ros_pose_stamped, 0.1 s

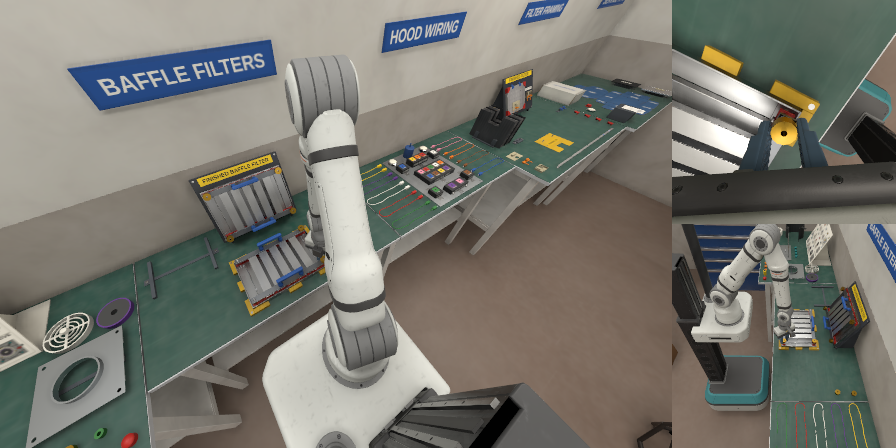R 372 -97 51, 0 0 -100, -85 -53 0, 26. Base. Camera -13 107 769, 53 -36 -77, -56 -83 0
pose: {position: {x: 0.3715, y: -0.0966, z: 0.0510}, orientation: {x: -0.876, y: 0.483, z: 0.002, w: 0.001}}
gripper: {position: 0.0259}
base: {forward: 0.0000, left: 0.0000, turn_left: 0.000}

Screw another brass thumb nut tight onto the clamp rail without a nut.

pose: {position: {x: 0.3717, y: -0.0965, z: 0.0510}, orientation: {x: -0.726, y: 0.688, z: 0.001, w: 0.001}}
gripper: {position: 0.0145}
